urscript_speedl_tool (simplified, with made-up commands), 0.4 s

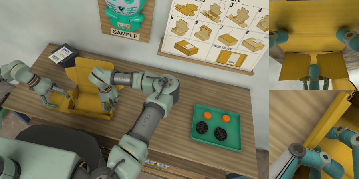R -75 843 451, 18 98 -2, -97 18 14, 40, tips 0 31 97, 18 17 146, -23 16 148. L -354 856 494, 54 84 -7, -27 25 93, 78, tips 0 45 146, 39 -29 146, -42 -24 147. Base. Camera 884, 3 84 54, 100 -4 0

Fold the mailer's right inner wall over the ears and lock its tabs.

right: speedl(in_tool([0.002, -0.021, -0.009, 0.07, -0.01, 0.00]), a=5)
right: rq_move(212)
right: set_thumb([0.000, 0.000, 0.000])
right: set_index([0.004, -0.015, 0.001])
right: set_middle([0.016, -0.032, -0.015])
left: speedl(in_tool([0.005, 0.003, -0.003, 0.00, 0.00, 0.00]), a=5)
left: rq_move(96)
left: set_thumb([0.000, 0.008, 0.000])
left: set_index([0.001, 0.002, 0.001])
left: set_middle([0.000, 0.000, 0.000])
set_base([0.000, 0.000, 0.000])
